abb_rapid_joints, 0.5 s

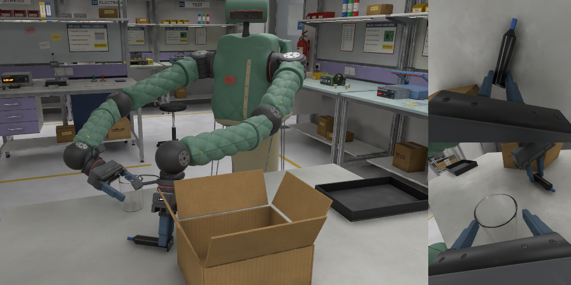R joints 74 20 -80 49 -39 66 -87, 1024 -5 917, -7 90 -43, 100 8 0, 95. L joints 73 7 -43 29 35 -75 115, 1169 212 880, 33 7 -94, -92 -19 -34, 26. Torso joints 672. Camera 1866 680 1379, -87 -41 -28, -43 90 0
T_ROB_R: MoveAbsJ [74.0,20.1,-79.7,48.7,-39.2,65.8,-86.6], vmax, fine, tool0;
T_ROB_R: g_MoveTo 95.0;
T_ROB_L: MoveAbsJ [72.5,7.2,-43.3,29.2,34.7,-75.1,115.3], vmax, fine, tool0;
T_ROB_L: g_MoveTo 26.3;
Set_torso [671.8];

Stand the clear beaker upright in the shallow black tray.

T_ROB_R: MoveAbsJ [73.8,19.3,-79.7,48.3,-39.4,65.4,-86.7], vmax, fine, tool0;
T_ROB_L: MoveAbsJ [72.9,6.7,-43.2,27.8,34.7,-74.4,114.9], vmax, fine, tool0;
